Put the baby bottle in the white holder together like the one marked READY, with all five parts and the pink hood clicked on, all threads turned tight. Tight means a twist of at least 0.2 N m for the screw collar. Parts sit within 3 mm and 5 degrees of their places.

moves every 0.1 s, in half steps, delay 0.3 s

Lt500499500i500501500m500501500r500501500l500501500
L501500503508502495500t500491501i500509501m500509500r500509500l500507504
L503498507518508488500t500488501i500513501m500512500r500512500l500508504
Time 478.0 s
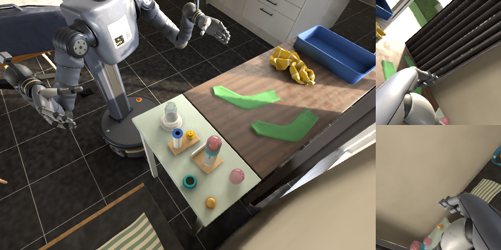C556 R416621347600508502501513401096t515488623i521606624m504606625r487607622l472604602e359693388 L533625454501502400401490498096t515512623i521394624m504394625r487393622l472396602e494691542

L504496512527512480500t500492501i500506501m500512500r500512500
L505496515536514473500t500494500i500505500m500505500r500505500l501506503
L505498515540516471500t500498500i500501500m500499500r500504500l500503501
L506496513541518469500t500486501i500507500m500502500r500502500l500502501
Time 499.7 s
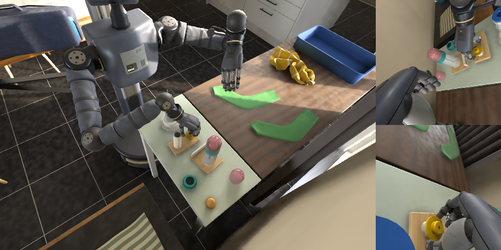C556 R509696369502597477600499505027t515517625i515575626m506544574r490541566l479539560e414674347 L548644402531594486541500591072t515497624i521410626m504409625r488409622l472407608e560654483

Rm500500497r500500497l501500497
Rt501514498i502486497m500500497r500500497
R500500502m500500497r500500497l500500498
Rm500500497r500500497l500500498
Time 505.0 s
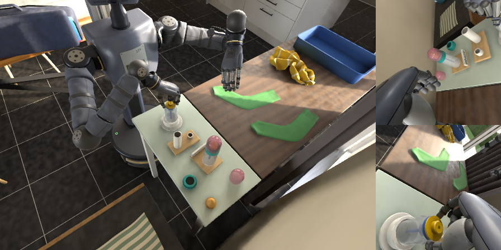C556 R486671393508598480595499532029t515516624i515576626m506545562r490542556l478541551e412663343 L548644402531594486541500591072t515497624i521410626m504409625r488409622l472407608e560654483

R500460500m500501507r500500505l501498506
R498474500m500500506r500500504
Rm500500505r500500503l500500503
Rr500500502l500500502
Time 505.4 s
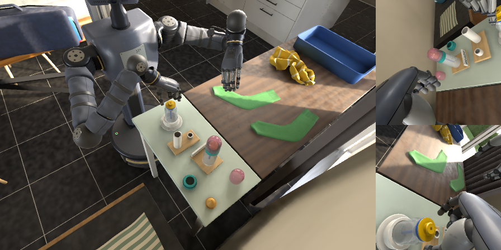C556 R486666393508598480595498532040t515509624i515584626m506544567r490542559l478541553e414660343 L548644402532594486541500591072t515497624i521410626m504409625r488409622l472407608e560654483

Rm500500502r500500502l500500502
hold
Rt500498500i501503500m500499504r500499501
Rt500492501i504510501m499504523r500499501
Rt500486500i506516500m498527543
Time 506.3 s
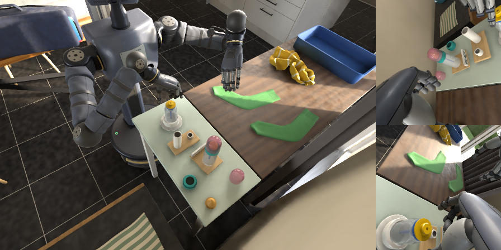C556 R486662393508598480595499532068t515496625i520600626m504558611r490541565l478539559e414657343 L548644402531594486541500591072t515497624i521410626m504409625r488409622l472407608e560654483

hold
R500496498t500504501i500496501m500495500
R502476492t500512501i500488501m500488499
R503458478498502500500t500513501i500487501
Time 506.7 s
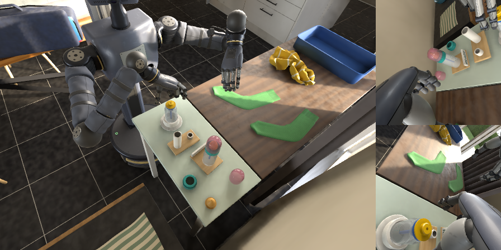C556 R486662393508598480595499532096t515488623i523606624m506605626r490540566l478539559e414657343 L548644402531594486541500591072t515497624i521410626m504409625r488409622l472407608e560654483

R504470452496504499500t500513500i500489500m500488500
R508492424494506499500t500512500i500489500m500487501
R510506406494508499500t500513500i500489500m500488500
R508510402494508499500t500512500i500489500m501489500
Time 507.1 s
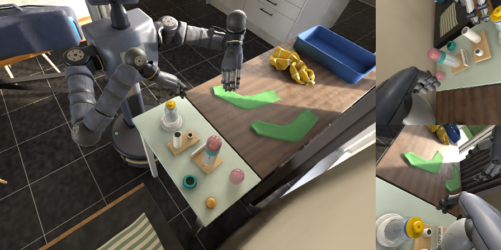C556 R486657390508597479595499531081t515499624i523594626m506595625r490540566l478539559e415654343 L548644402531594486541500591072t515497624i521410626m504409625r488409622l472407608e560654483

R510512402494508499500t500504500i500496500m501495500
R514512405492508498500t500503500i500496500m500496500
R518514406492508500500t501500500i500498500m500499500
R522514405492508500500t500505499i500496499m500497499r500500499l500500499
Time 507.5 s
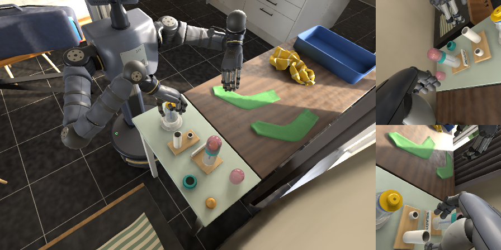C556 R488658368508596474597499525049t515515624i523579626m506579625r490540566l478539559e406656341 L548644402532594486541500591072t515497624i521410626m504409625r488409622l472407608e560654483

R530512406492508498500t500501500i500499500m500499500r499500500l501500500
R535512409492510498500t500506499i500496499m500496499r500500499l501500499
R543512413492510498500t500499500i500501500m500500501r500500501l500500501
R548512416492508498500m500501500
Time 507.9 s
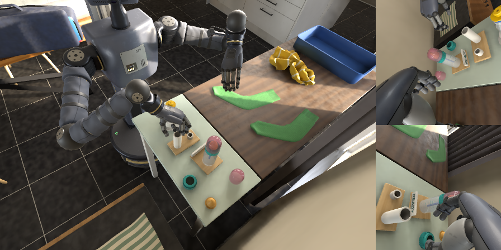C556 R493661346506595469598500519043t515518624i523576625m506576625r490540565l478539559e402657340 L548644402532594486541500591072t515497624i521410626m504409625r488409622l472407608e560654483

R555512422492508498500
R561512423492508498500
R567510426493508496500
R568510430493508496500
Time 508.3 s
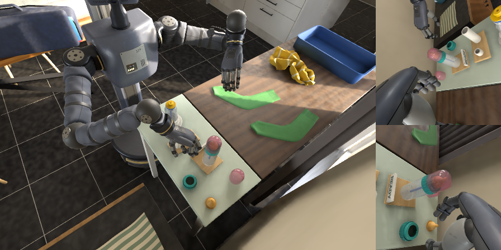C556 R502664327504593464599501513043t515518624i523576625m506576625r490540566l478539560e407656341 L548644402532594486541500591072t515497624i521410626m504409625r488409622l472407608e560654483

R567512432492508498500
R567516434492508498500
R559528445492506498500
R548542457494504499500
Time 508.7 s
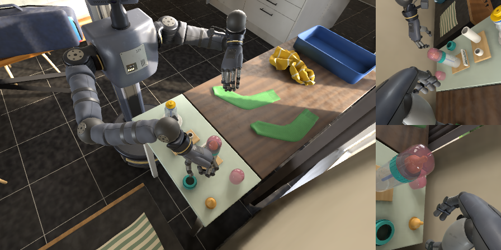C556 R517666310502591459600500506044t515517624i523577625m506576625r490540566l478539560e420653344 L548644402532594486540500591072t515497624i521410626m504409625r488409622l472407608e560654483

R530548472495504497500
R517550485
R509546494
R506534499
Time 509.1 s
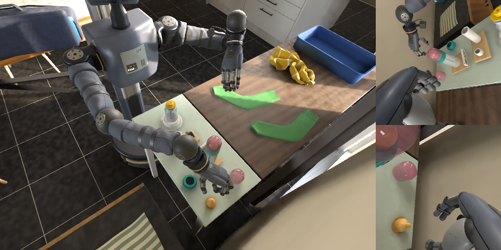C556 R528674298500590456600501502044t515517624i523577625m506576625r490540566l478539560e435648352 L548644402532594486540500591072t515497624i521410626m504409625r488409622l472407608e560654483

R502520502
hold
hold
hold
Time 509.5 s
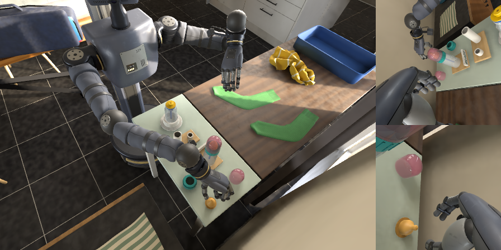C556 R530683297501589455600500501044t515517624i523577625m506576625r490540566l478539560e437652353 L548644402532594486541500591072t515497624i521410626m504409625r488409622l472407608e560654483

R498518500
R498538500
R496546499502502502500
R498542500
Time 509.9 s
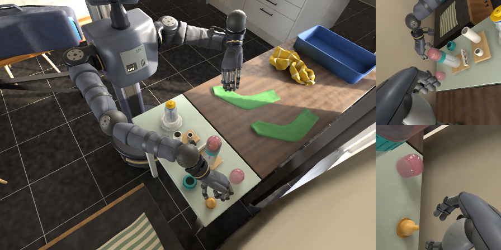C556 R529684297501589454600499501044t515517624i523577625m506576625r490540566l478539560e437653353 L548644402531594486541500591072t515497624i521410626m504409625r488409622l472407608e560654483

R500540500500500500500
R500536500
R498532500
R498528500e496508499
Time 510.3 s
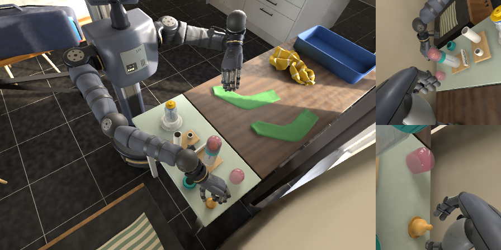C556 R529692297500589455600500500044t515517624i523577625m506576625r490540566l478539560e436658354 L548644402531594486541500591072t515497624i521410626m504409625r488409622l472407608e560654483

R500520500
R500514500
R500510502
hold
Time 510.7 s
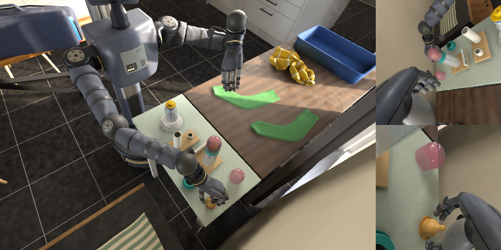C556 R529700296500589455600500500044t515517624i523577625m506576625r490540566l478539560e436661354 L548644402531594486541500591072t515497624i521410626m504409625r488409622l472407608e560654483

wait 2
R500498500t500505500i500496500m500496500
hold
Ri500496500m500496500
R500500500t500503500i500496500m500496500
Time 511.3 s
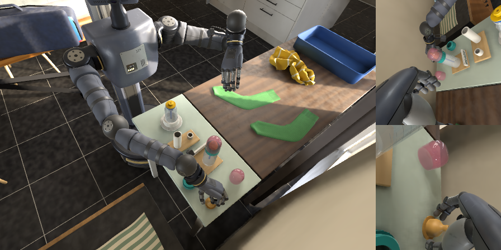C556 R529702297500589455600500500044t515517624i523577625m506576625r490540566l478539560e436662354 L548644402531594486541500591072t515497624i521410626m504409625r488409622l472407608e560654483

Rt500503500i500496500m500496500
Ri500496500m500496500
Rt500503500i500496500m500496500
Rt500499500i500501500m500496500
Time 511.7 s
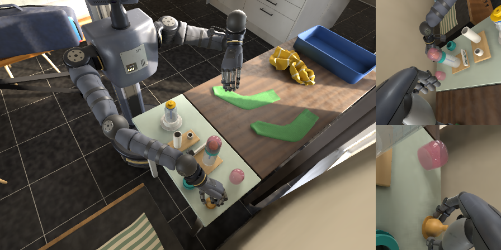C556 R529702296500589455600500500035t515522624i523572625m506572625r490540566l478539560e436661354 L548644402531594486541500591072t515497624i521410626m504409625r488409622l472407608e560654483

Rm500498500
Rt500505499i500498499r500500499l501500499
Rt501511498i500494499m500498499r500500497l501500497
Rt500507499i500496500m500499499
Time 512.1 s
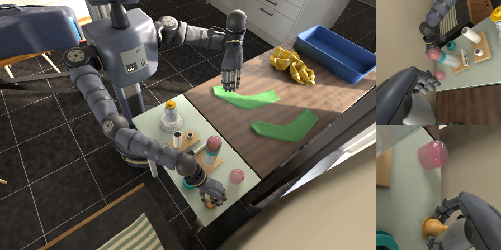C556 R529702296500589455600500500030t515522624i523569625m506567625r490540566l478539560e436661354 L548644402531594486541500591072t515497624i521410626m504409625r488409622l472407608e560654483

Rt500506499m500498499r500500497l500500497
Rt500507499i499496499m500497499r500500497
Rt501508499m500496499r500500497l500500498
Rt501509499i499495499m500495499r500500497l501501498
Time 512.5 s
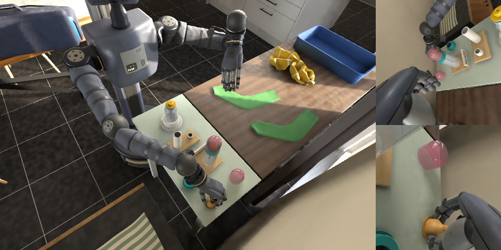C556 R529702296500589455600500500028t515525624i524568625m506567625r490540564l479540557e436661354 L548644402532594486541500591072t515497624i521410626m504409625r488409622l472407608e560654483

Rt501509498r500500497l501501498
Ri500494499l500501498
Rr500501498l500500498
R500498500
R498480500r500501498l500501498
